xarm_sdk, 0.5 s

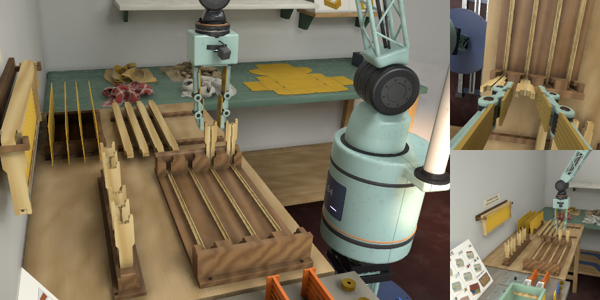R 517 -51 165, 0 0 -100, 99 10 0, 44. Base. Camera 743 1097 621, -21 -88 -42, -98 21 4
arm.set_servo_cartesian([516.9, -51.1, 164.8, -179.8, 0.0, 95.8])
arm.set_gripper_position(213)
base.move(0.0, 0.0, 0.0)

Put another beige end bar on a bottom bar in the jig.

arm.set_servo_cartesian([544.3, -40.0, 233.4, -180.1, 0.1, 95.8])
arm.set_gripper_position(228)
base.move(0.1, 0.0, 0.0)
